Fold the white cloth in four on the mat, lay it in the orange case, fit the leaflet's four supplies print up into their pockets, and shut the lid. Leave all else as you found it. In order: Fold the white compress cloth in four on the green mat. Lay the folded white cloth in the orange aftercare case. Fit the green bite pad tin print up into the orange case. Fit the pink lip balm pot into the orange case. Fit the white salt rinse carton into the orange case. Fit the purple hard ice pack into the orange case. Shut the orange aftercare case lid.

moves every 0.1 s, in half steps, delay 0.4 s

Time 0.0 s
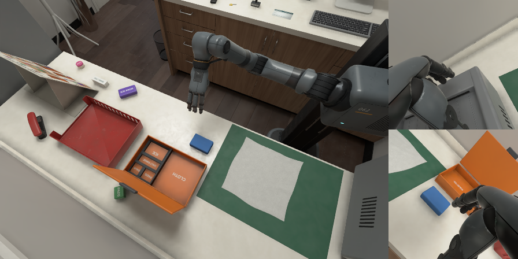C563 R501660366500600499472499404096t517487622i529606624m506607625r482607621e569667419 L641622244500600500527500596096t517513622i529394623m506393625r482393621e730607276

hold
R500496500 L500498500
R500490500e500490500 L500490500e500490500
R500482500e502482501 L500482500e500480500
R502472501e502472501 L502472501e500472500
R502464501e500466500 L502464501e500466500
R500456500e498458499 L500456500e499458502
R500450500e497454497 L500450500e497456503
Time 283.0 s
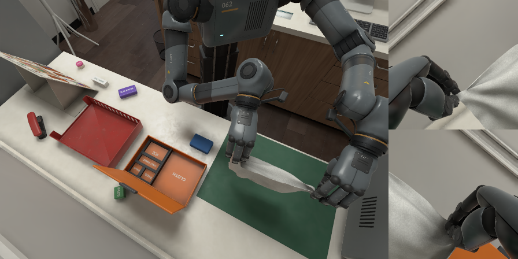C563 R525623288487589457473455415000t516547619i524552624m506556625r487548621e476645367 L574623264475590463549544575000t517451620i525439625m506444623r487447621e631614380

hold
R500500500
hold
hold
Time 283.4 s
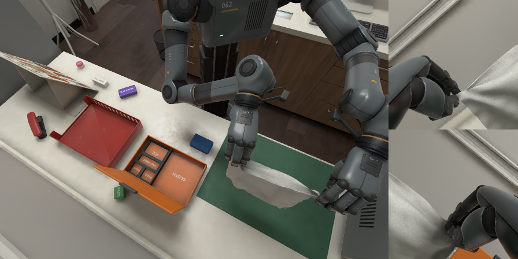C563 R524618285486588455473452416000t516547619i524552624m506556625r487548621e476643364 L573618261474588461549547573000t517451620i525439625m506444623r487447621e629610377

hold
hold
hold
hold
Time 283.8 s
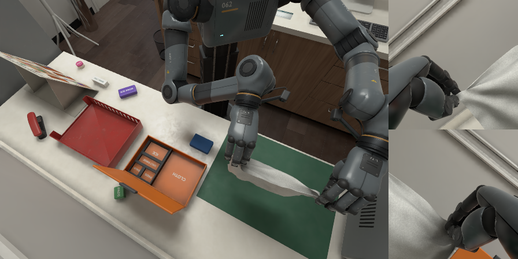C563 R524618285486588454473452416000t516547619i524552624m506556625r487548621e476643364 L573618261474588461549547573000t517451620i525439625m506444623r487447621e629610377

hold
hold
hold
hold
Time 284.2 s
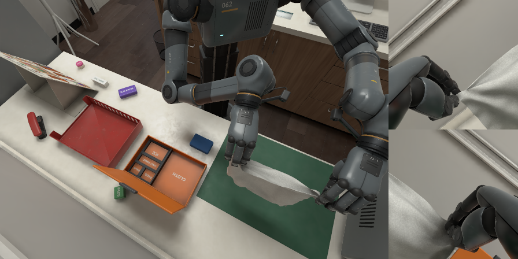C563 R524618285486588454473452416000t516547619i524552624m506556625r487548621e476643364 L573618261474588461549547573000t517451620i525439625m506444623r487447621e629610377

hold
hold
hold
hold
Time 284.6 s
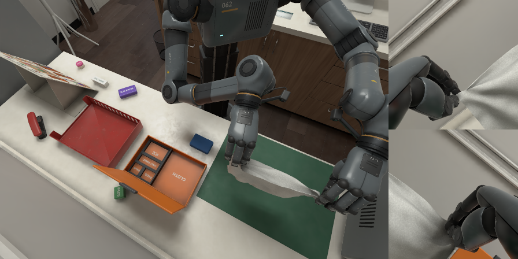C563 R524618285486588454473452416000t516547619i524552624m506556625r487548621e476643364 L573618261474588461549547573000t517451620i525439625m506444623r487447621e629610378

hold
hold
hold
hold
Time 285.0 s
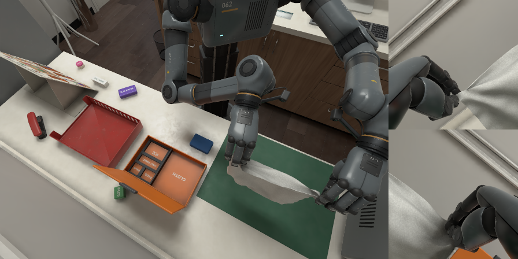C563 R524618285486588454473452416000t516547619i524552624m506556625r487548621e476643364 L573618261474588461549547573000t517451620i525439625m506444623r487447621e629610378

hold
hold
hold
hold
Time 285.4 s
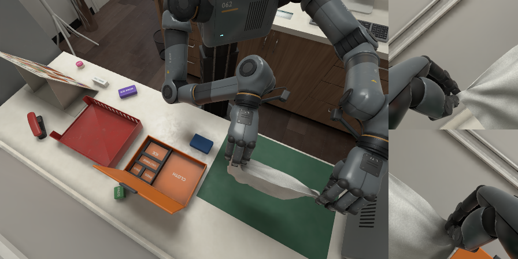C563 R524618285486588454473452416000t516547619i524552624m506556625r487548621e476643364 L573618261474588461549547573000t517451620i525439625m506444623r487447621e629610377

hold
hold
hold
hold
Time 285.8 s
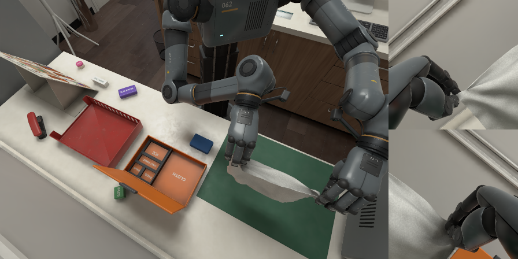C563 R524618285486588454473452416000t516547619i524552624m506556625r487548621e476643364 L573618261474588461549547573000t517451620i525439625m506444623r487447621e629610377

hold
hold
hold
hold
